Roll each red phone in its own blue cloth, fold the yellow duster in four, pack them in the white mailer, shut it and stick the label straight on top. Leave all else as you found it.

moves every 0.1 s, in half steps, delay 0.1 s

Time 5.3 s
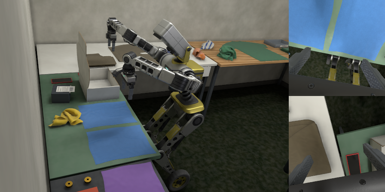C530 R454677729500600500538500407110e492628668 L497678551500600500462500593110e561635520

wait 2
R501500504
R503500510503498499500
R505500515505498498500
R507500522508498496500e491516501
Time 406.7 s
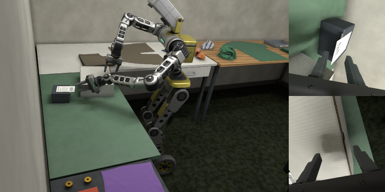C530 R462695653479598495595521522070e484612719 L415705601409541501459409491037e533670578

R471480577503500484500 L487502502
R457492580502500488489 L485504499
R451498584503500491500e499506561 L485506501
R451498584503500491489e502504554 L487506502
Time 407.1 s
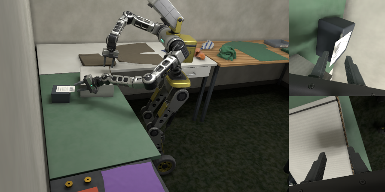C530 R455691670490599497597511522048e482612734 L412705601409541503459409492037e530669580

R450496582503500491500e503508550 L487506500
R452498583503500491488e504512548 L487508500
R451498584503500491500e504512542 L487506502
R453496583503500492495 L485504501
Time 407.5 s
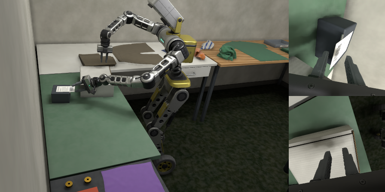C530 R444690688497600499597503522025e483614746 L409707602409541503459409491037e527669583

R468498567 L487506500
R483500547501500498500 L491506501
R493500525 L494502498
hold
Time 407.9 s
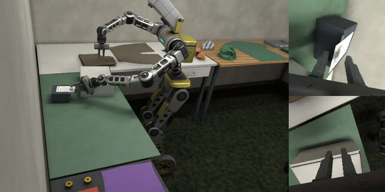C530 R438690701500600500597500522020e484616753 L406708602409541503459409492037e525669585

hold
hold
R500500500 L499500502500500500493
L500500500
L500500500500500500495
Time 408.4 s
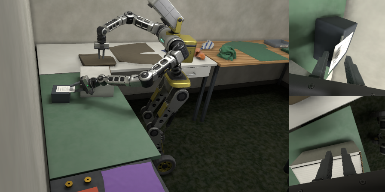C530 R438690702500600500597500522020e484616754 L406708602409541503459409491030e525668586

hold
L500502500500500500493
hold
L500500500500500500496
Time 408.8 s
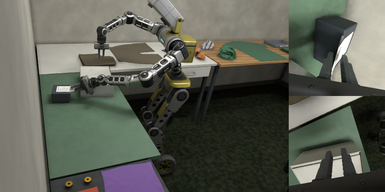C530 R438690702500600500597500522020e484616754 L406708602409541503459409491018e525669586

hold
L500500500500500500495
hold
L500500500500500500497
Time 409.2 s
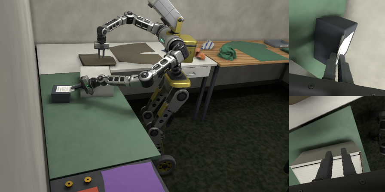C530 R438690702500600500597500522020e484616754 L406708602409541503459409491007e525669586

hold
hold
hold
hold
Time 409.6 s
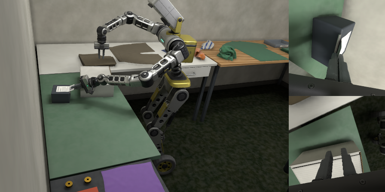C530 R438690702500600500597500522020e484616754 L406707602408540503460409492000e525669586

hold
hold
hold
hold
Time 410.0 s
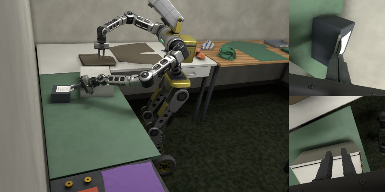C530 R438690702500600500597500522020e484616754 L406707602408540503460409492000e525669586

hold
hold
hold
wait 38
L502506501
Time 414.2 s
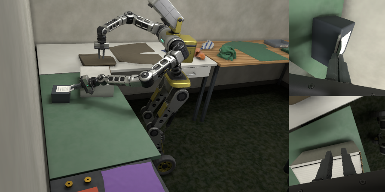C530 R438690702500600500597500522020e484616754 L406707602408540503460409492000e525669586

L500500500
L500496500
L498490499
L498488499
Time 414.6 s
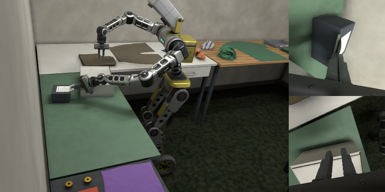C530 R438690702500600500597500522020e484616754 L406706602409541503459409492000e524668585

L496488499
L496490499
L496488499
L496490499
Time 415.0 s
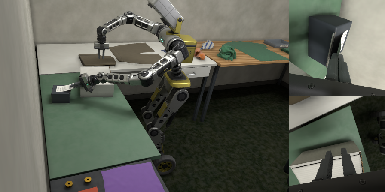C530 R438690702500600500597500522020e484616754 L405703602409541503459409492000e524666584

L498490499
hold
L500498500
hold
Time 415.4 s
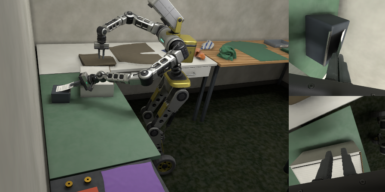C530 R438690702500600500597500522020e484616754 L405702601409541503459409491000e524665584

hold
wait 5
L497490501
L496480501
L494474498
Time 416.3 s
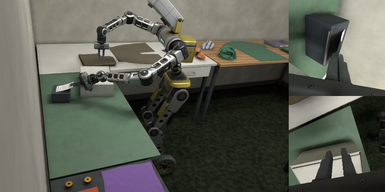C530 R438690702500600500597500522020e484616754 L404701602409541503459409491000e523665584

L496474499
L501472503e498480487
L505470504e501482485
L509470505
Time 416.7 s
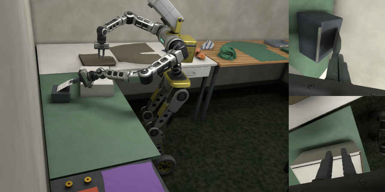C530 R438690702500600500597500522020e484617754 L404695602409541503459409492000e523661582

L509470505
L507468505
L508472503
L506484502
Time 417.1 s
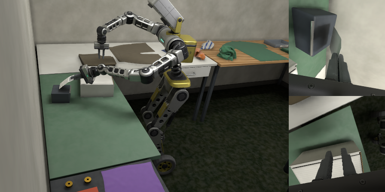C530 R438690702500600500597500522020e484616754 L406688603409541503459409491000e524659579

R501500498
hold
hold
R500500500 L505498504
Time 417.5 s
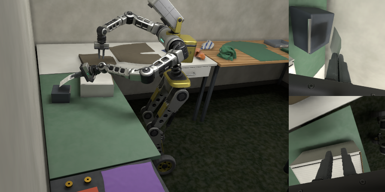C530 R438690702500600500598500522020e484616754 L406686603409541503459409492000e524658578

L509494510
L518490515
L526486522500498500500
L534486531e513502488
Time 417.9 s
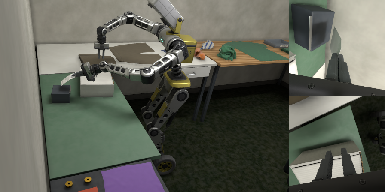C530 R438690702500600500597500522020e484616754 L408685605409541503459409492000e526659577

L537486539
L540488544500498500500
L539492550
L537494556e508534513
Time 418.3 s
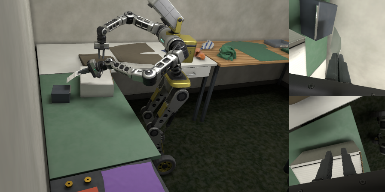C530 R438690702500600500597500522020e484616754 L417682613409541501459409491000e529660575

L539498558e507546522
L541500559500498500500e506544525
L541498559e501534526
L541498559e503538533
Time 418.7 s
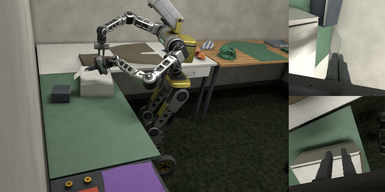C530 R438690702500600500597500522020e484617754 L425681625409541501459409491000e530669579

L539500558500498500500e502538535
L537500556e500534536
L536500555e502538541
L529504549e503534539
